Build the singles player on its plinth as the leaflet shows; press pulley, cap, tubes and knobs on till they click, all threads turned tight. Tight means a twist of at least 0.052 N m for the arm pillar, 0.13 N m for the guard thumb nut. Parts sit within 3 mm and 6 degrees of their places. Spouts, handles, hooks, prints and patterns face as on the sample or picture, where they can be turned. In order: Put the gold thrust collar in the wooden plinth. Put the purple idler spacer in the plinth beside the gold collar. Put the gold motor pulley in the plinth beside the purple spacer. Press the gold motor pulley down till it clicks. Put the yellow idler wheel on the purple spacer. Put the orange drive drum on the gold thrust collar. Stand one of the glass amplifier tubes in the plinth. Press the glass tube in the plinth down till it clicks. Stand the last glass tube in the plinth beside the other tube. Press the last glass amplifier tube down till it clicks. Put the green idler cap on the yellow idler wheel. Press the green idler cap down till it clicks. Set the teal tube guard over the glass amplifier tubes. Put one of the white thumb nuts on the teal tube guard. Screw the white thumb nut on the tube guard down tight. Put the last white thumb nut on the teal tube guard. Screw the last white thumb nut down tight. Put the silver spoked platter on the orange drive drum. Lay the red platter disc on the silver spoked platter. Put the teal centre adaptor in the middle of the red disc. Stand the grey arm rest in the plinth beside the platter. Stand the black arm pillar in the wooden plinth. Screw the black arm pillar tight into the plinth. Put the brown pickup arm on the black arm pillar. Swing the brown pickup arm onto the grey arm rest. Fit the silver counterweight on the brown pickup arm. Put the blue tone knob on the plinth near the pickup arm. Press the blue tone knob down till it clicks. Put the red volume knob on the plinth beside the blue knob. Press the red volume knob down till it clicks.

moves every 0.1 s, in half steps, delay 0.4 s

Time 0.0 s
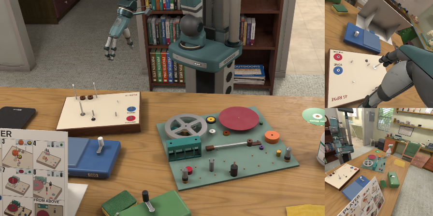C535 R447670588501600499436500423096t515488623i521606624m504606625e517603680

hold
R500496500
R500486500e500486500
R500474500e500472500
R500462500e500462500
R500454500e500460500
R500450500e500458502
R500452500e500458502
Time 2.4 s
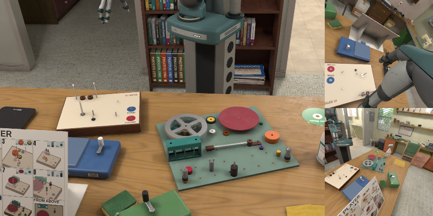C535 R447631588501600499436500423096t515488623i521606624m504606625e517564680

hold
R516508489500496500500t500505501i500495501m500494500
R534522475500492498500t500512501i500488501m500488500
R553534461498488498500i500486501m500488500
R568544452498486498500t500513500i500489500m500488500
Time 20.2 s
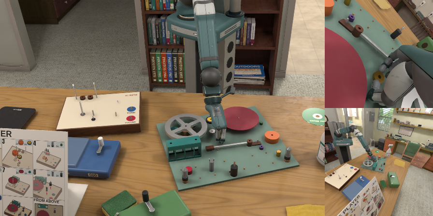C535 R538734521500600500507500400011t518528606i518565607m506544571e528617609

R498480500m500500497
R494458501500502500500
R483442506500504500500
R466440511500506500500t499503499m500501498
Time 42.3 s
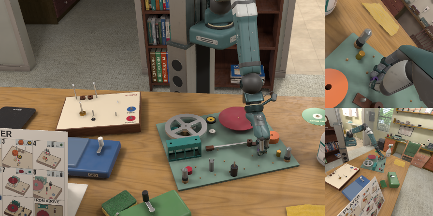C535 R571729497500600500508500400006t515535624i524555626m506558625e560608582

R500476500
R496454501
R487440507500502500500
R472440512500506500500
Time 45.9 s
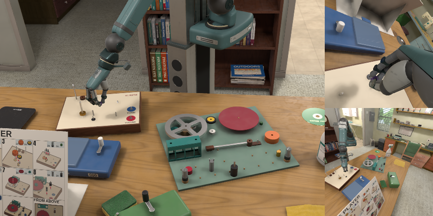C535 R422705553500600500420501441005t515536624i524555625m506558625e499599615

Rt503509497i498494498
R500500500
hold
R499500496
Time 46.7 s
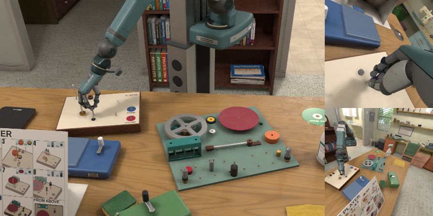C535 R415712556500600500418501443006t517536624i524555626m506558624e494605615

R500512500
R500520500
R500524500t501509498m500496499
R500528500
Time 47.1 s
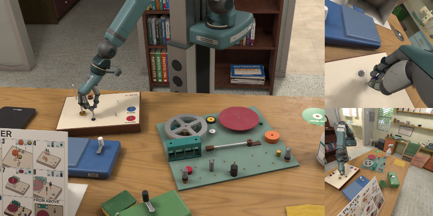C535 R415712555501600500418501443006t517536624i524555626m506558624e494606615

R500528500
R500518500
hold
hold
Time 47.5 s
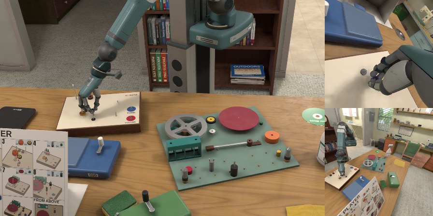C535 R414716555500600500418501443006t517536624i524555626m506558624e493608614

Rt500507498i499496499m500497499
Rt500502499i500499499m500499499
Rt500499500i500501500m500501500
Rt500497500i500503500m500503500
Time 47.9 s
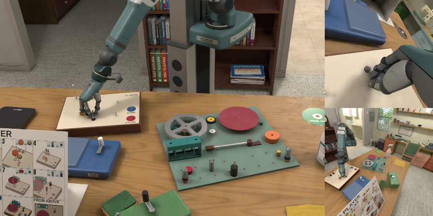C535 R414720555501600500418501443006t516536624i524555626m506558625e492610613

Rt500496500i500504500m500504500
hold
Rt500499500i500504500m500501500
hold
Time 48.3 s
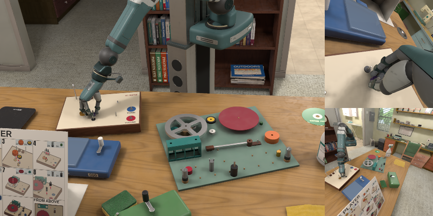C535 R414719555500600500418501443008t516534624i524556625m507559625e492610613

R500496500
R502478500t499500500
R508456498
R525446491498498500500
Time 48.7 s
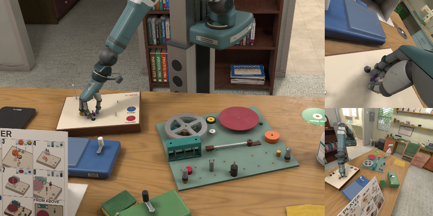C535 R414720555501600500418501443015t516531624i524561626m507562625e492610613

R545450483498494500500t500497500i500504500m500504500
R572468473498492498500
R591486467498490498500t500497500
R601496463497488496500
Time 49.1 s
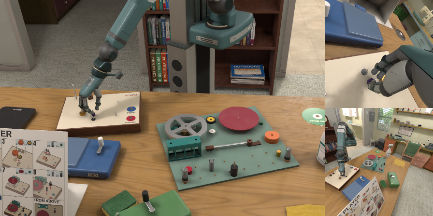C535 R416713555500600500418500443016t515531624i524562626m507562625e493607614

R604498461497488496500
R604500461497488496500
R604500461497486496500
R606500458497486496500
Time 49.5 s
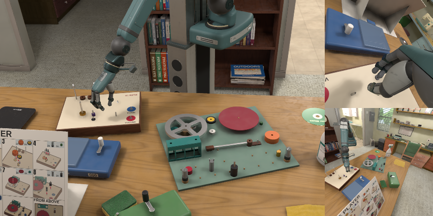C535 R432708549501600498422499438022t515528624i524566626m507566625e501597613

R606500458497486496500
R606500460497486496500
R604500461497484496500
R604500459497484496500
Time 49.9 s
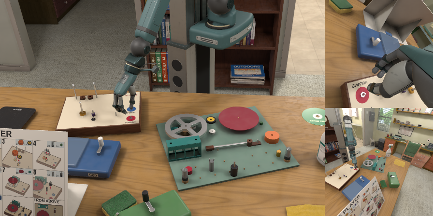C535 R454707541503600496428499431023t515528625i524566626m507566625e511592611

R606500458497484496500
R606500460497484496500
R606500460497484496500
R606500460499484496500
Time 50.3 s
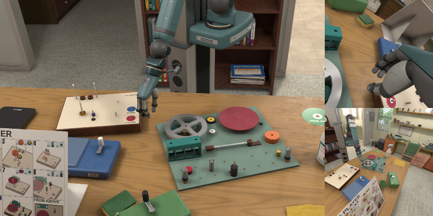C535 R479707532506600494437499422023t515528625i524566626m507566625e522588606

R606500460499484496500
R606500460497484496500
R606500460497484496500
R606500460499482496500
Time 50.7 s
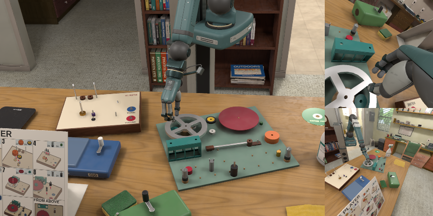C535 R499707525508599494446499416023t515528625i524566626m507566625e529587604

R608500460499484496500
R609500462499484496500
R607500462497484496500
R606500460497484496500
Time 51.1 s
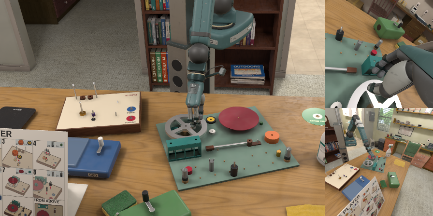C535 R521707516512599494457499410023t515528625i524566626m507566625e537587600

R606500460499486496500
R607498462499486496500
R607500462499486496500
R607500462499486496500
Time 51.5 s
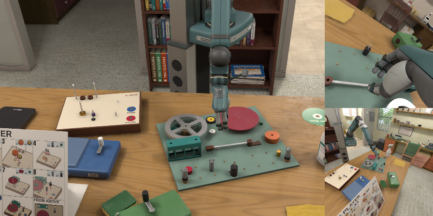C535 R543708508515599495469499405023t515528625i524566626m507566625e546589596

R605502463499488496500
R593512467499490496500
R578526474499492496500
R550536484
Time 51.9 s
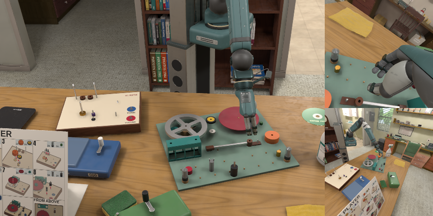C535 R568708499518598497481500402023t515528625i524566626m507566625e558594591

R523538493498498498500
R508524498
hold
hold
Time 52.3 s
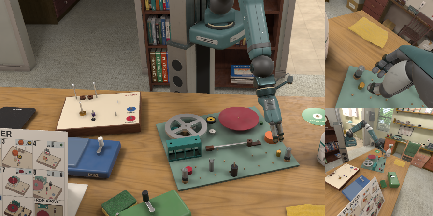C535 R584711493521598498487501401023t515528625i524566626m507566625e563599588

hold
R498496500499506496500
R496494501498510492500
R496500501498512490500
R498506500498510492500
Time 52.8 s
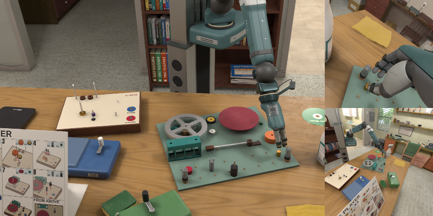C535 R586715493521598497487500401023t515528625i524566626m507566625e565603585

R500506500
hold
hold
R500518500
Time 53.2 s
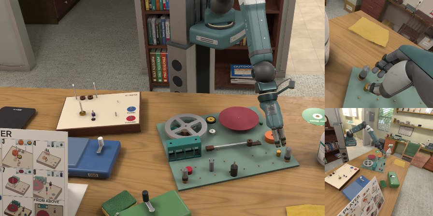C535 R585715493526596495481500402023t515528625i524566626m507566625e565602585

R500536500
R500544498
R500540500
R500534502
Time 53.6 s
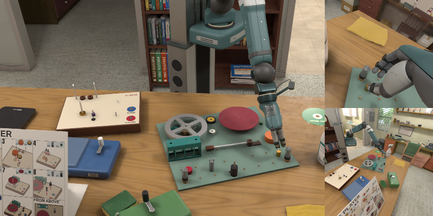C535 R585716493527596494479500402023t515528625i524566626m507566625e565603585

R500524500
R500512500
hold
R500500500
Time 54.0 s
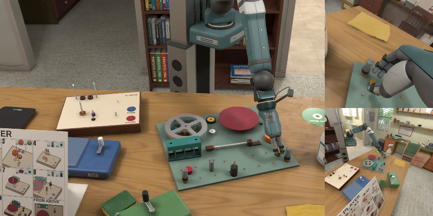C535 R585724493527596494479500402023t515528625i524566626m507566625e565608582

Rt500506500i500494500m500496500
hold
Rt500506500i500494500m500496500
Rt500505500i500494500m500495500
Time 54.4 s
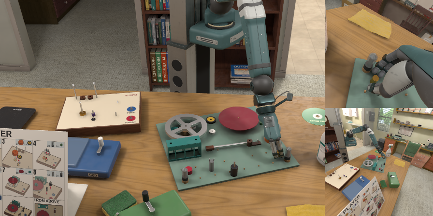C535 R585727493527596494479500402023t515528625i524566626m507566625e565611581

Rt500505500i500494500
Rt500503500m500495500
Rt500503499i499497499m500499500
Rt501507497i498496498m500498498
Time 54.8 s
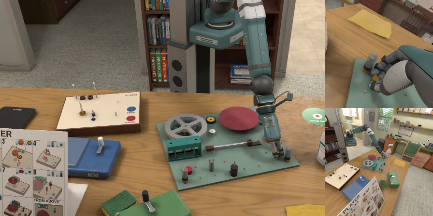C535 R585727493527596494479500402012t515534625i524560626m507562625e565611581

Rt501512496i498495498m499497498
Rm499496498
Ri499494498
hold
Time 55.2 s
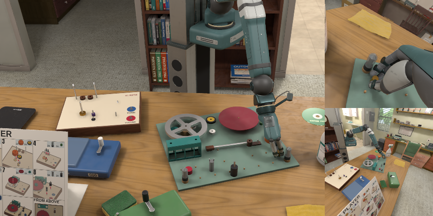C535 R585727493527596494479500402008t515534625i524557626m507559626e565610581

hold
R498482500
R494462501500502500500
R484448501500504500500
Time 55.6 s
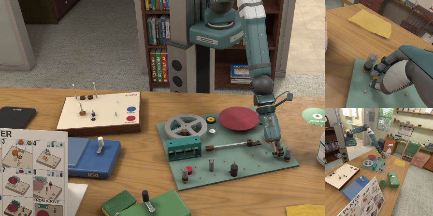C535 R585727493527596494479500402007t515536624i524557626m506559625e565611581

R470444502500506500500
R448444504500510500500
R432446506502512500500
R430450506500512500500
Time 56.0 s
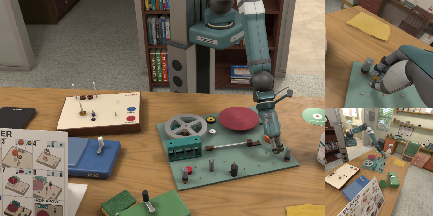C535 R584721493527596494478500402007t515536624i524557626m506559625e564606583

R434458505500512500500
R447468502500508500500
R464478503500506502500
R480490502
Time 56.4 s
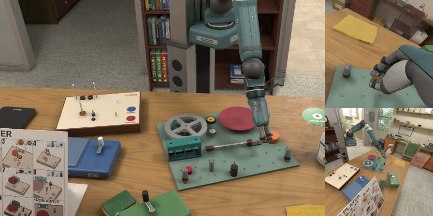C535 R573710494527596492471500404007t515536624i524557626m506559625e560599587

hold
hold
hold
R500498500 B495500500
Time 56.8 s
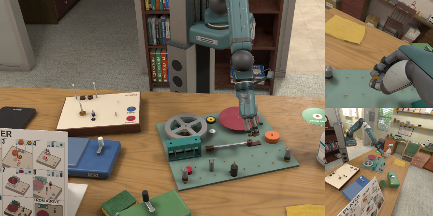C535 R563704494527596490466500406007t515536624i524557626m506559625e555594591

B483500500
B468500500
B458500500
B459500500
R502500500500500500500 B470500500
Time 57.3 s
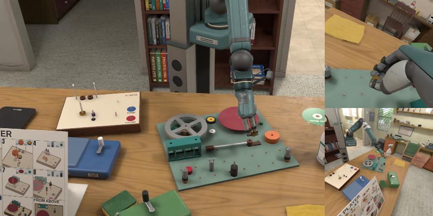C535 R562704495526596490466500406007t515536624i524557626m506559625e554594592

B487500500
B498500494
B501500483
B501500470
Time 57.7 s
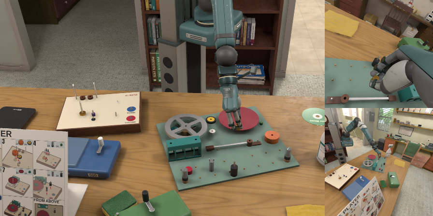C535 R549704505526596490466500406007t515536624i524556626m506559625e542593601

R496498501 B500500458
R498500498 B500500448
B500500439
R498500500 B500500433
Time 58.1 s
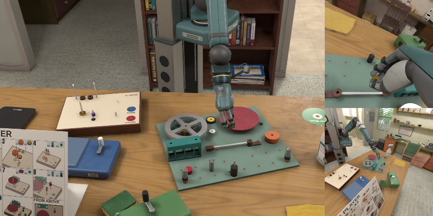C535 R544704506526596490464500407007t515536624i524557626m506559625e538594603

B500500427
B500500424
R498500500 B500500423
B500500424
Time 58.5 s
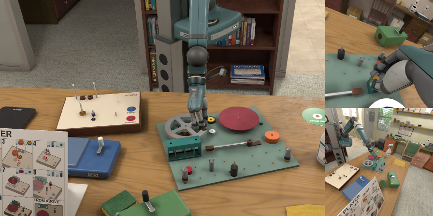C535 R517704506524596486450500413007t515536624i524556626m506559625e526594603

B500500426
B500500431
B500500438
B500500447
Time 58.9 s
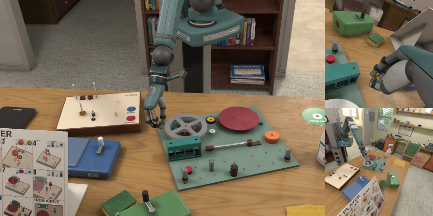C535 R479704512520596481432500427007t515536624i524556626m506559625e509594605

R502500500 B500500457
B500500468
B500500480
R502498500 B500500492
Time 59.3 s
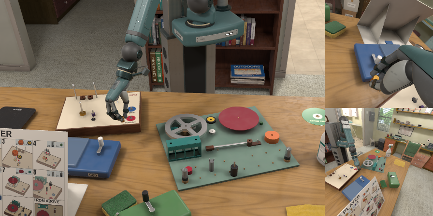C535 R445704526516596477418500443007t515536624i524556626m506559625e494594610

hold
hold
R500500500
hold
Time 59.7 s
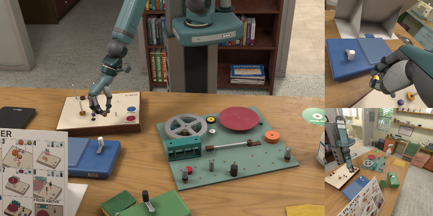C535 R430704535514596475413500451007t515536624i524556626m506559625e488594614

hold
R486500513500504500500
R471502526500508500500
R453504542500510500500
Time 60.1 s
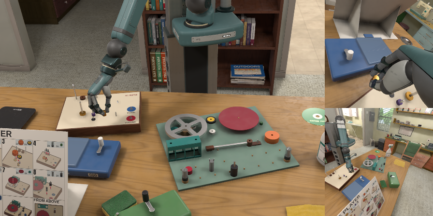C535 R430704535514596475413500451007t515536624i524556626m506559625e488594614

R445508550500512500500
R447518550500512500500
R455530540500510500500
R472536524500506500500
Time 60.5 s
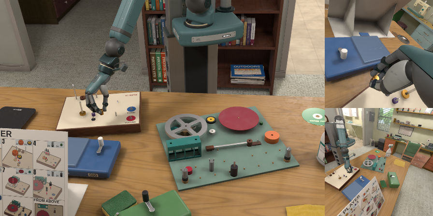C535 R426704539513596475411500454007t515536624i524556626m506559625e487594615

R488532511
R497520505
hold
hold
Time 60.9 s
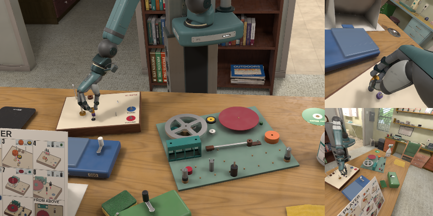C535 R416709548511596474408500462007t515536624i524556626m506559625e481596617

hold
hold
R500500502
hold
hold
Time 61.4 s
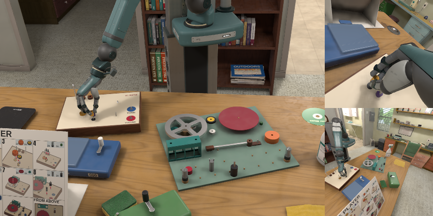C535 R415713548510596474407500462007t515536624i524556626m506559625e479598617

R500506500
R500514500
R500520500
R500522500t500509497
R500514500
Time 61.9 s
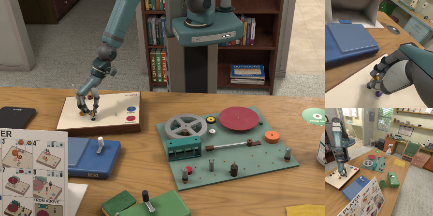C535 R415713549510596474407500462007t515536624i524556626m506559625e479598617

hold
hold
Rt501507498i499496499m500497499
Rt500502499i500499499m500499499
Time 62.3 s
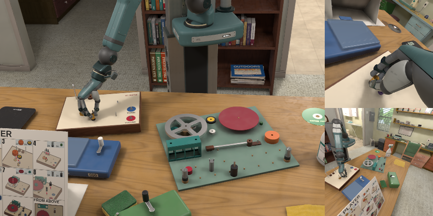C535 R415717549510596474407500462007t514536624i524556626m506559625e478601616

Rt500499500i500501500m500501500
Rt500497500i500503500m500503500
Rt500497500i500504500m500504500
hold
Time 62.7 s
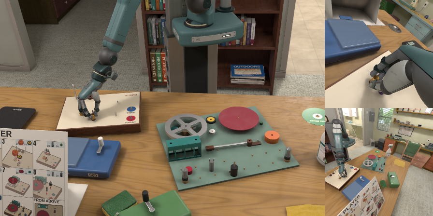C535 R415717549510596474407500462007t514536624i524556626m506559625e478601615

Ri500504500m500499500
Rt501499500m500499500
R500498500
R502484502502496502500
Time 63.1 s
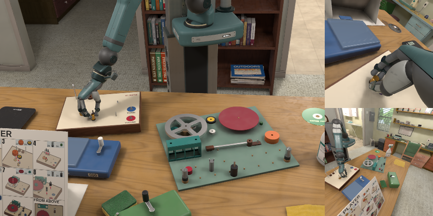C535 R415717549510596474407500462013t514533624i524560626m506562625e478601615

R503470505505492503500t501494500i500505500m500506500
R508474509511484506500t500486500i499514500m500515500
R511484512516478509500t500487500
R511488512516474511500t500491500
